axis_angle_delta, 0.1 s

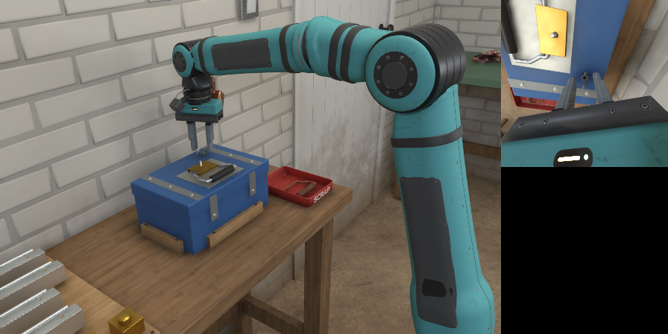R 754 -60 159, 0 0 -100, 91 41 0, 32. Camera -47 669 603, 60 -68 -43, -76 -64 -4

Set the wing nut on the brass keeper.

position: 0.0 -0.1 -1.2
